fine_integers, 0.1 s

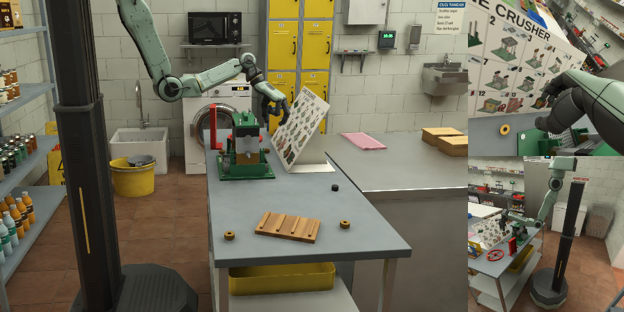R 630 107 1015, 0 0 -100, 84 -55 0, 48, tips 19 23 149, 31 90 150, 8 90 150, -13 48 80. Base. Camera 351 -1577 1460, 6 94 -33, 100 -7 0
62990,10735,101516,27631,14887,-55,4775,1945,2295,14857,3056,8979,15013,836,8980,15000,-1324,4827,7963,0,0,0

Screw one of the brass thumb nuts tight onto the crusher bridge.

61527,13243,97112,28511,13257,-30,4772,1957,2344,14887,3054,8898,15010,832,8898,14994,-1323,4850,7919,1,0,1
